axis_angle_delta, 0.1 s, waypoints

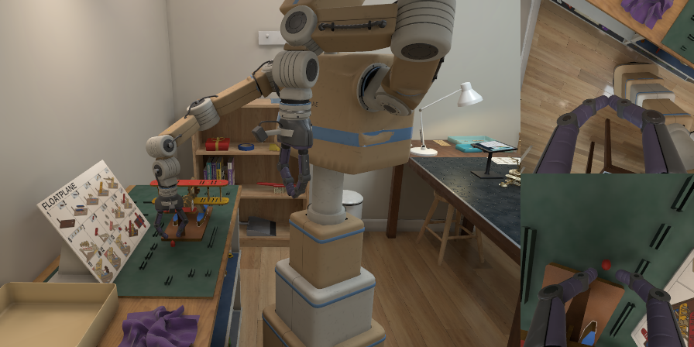R 449 -267 55, 0 0 -100, 98 -19 0, 24, tips 0 -22 146, 0 19 146. L 348 322 387, 0 0 -100, 0 -100 0, 0, tips 0 9 145, 0 -5 146. Base. Camera 759 941 667, -45 -84 -31, -88 48 -1

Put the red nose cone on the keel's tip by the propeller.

right position: 0.0 0.0 -0.8; rotation: -0.18 -0.45 0.87 0.2; gripper: 2.6; thumb: 0.0 0.1 0.0; index: 0.0 0.2 0.1
left position: 0.1 0.0 0.0; rotation: 0.36 -0.93 0.09 0.1; gripper: 0.0; thumb: 0.0 -0.2 -0.1; index: 0.0 0.4 -0.2
base: 0.0 0.1 0.0
